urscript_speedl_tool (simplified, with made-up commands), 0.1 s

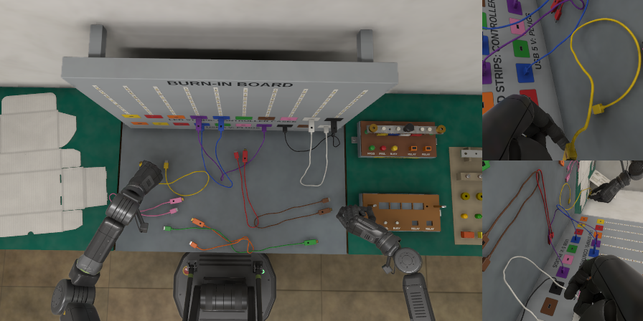R 360 1112 2, 1 59 81, -100 0 1, 17, tips 17 25 107, 17 69 108, 7 44 75, -10 40 66, -21 40 59. L -305 1165 114, -42 80 42, -84 -18 -51, 4, tips 15 -34 124, 16 -60 125, 7 -45 63, -10 -42 56, -22 -42 51. Base. Camera 1275, 1 99 13, 100 -1 0

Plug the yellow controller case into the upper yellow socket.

right: speedl(in_tool([-0.001, -0.001, 0.004, 0.00, 0.00, 0.00]), a=5)
right: rq_move(209)
right: set_thumb([0.000, 0.000, 0.000])
right: set_index([0.000, 0.000, 0.000])
right: set_middle([0.000, 0.000, 0.000])
right: set_ring([0.000, 0.000, 0.000])
right: set_little([0.000, 0.000, 0.000])
left: speedl(in_tool([-0.068, 0.095, -0.158, 0.08, 0.14, 0.67]), a=5)
left: rq_move(255)
left: set_thumb([0.000, 0.000, 0.000])
left: set_index([0.000, 0.000, 0.000])
left: set_middle([0.000, 0.000, 0.000])
left: set_ring([0.000, 0.000, 0.000])
left: set_little([0.000, 0.000, 0.000])
set_base([0.000, 0.000, 0.00])
